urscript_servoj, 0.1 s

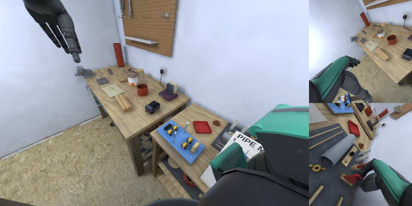R joints 95 122 -134 51 -15 51 57, 20 -789 92, 5 -29 -96, 99 16 0, 1, tips 15 39 124, 23 55 125, 7 55 125, -10 41 58, -21 40 53. L joints 101 12 -57 82 58 -110 57, 498 -8 544, 0 0 -100, -100 0 0, 96, tips 15 12 123, 21 -106 124, 4 -106 125, -13 -107 122, -28 -104 102. Torso joints 403. Base. Head -30 38. Camera 79 -44 624, 67 -39 -62, -50 -87 0
servoj([1.6593, 2.1355, -2.3439, 0.8938, -0.2540, 0.8884, 0.9940]) # right
rq_move(252) # right
set_thumb([0.015, 0.039, 0.124]) # right
set_index([0.023, 0.055, 0.125]) # right
set_middle([0.007, 0.055, 0.125]) # right
set_ring([-0.010, 0.041, 0.058]) # right
set_little([-0.021, 0.040, 0.053]) # right
servoj([1.7576, 0.2045, -0.9981, 1.4274, 1.0164, -1.9186, 0.9873]) # left
rq_move(0) # left
set_thumb([0.015, 0.012, 0.123]) # left
set_index([0.021, -0.106, 0.124]) # left
set_middle([0.004, -0.106, 0.125]) # left
set_ring([-0.013, -0.107, 0.122]) # left
set_little([-0.028, -0.104, 0.102]) # left
set_torso([0.403])
set_base([0.000, 0.000, 0.0000])
set_head([-0.5237, 0.6652])

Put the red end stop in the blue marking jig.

servoj([1.4529, 2.1944, -2.1572, 1.0582, -0.2566, 0.8572, 1.0605]) # right
rq_move(255) # right
set_thumb([0.016, 0.053, 0.119]) # right
set_index([0.023, 0.048, 0.123]) # right
set_middle([0.006, 0.049, 0.122]) # right
set_ring([-0.010, 0.041, 0.057]) # right
set_little([-0.021, 0.040, 0.052]) # right
servoj([1.7568, 0.2063, -0.9975, 1.4289, 1.0168, -1.9184, 0.9870]) # left
set_head([-0.5247, 0.6656])
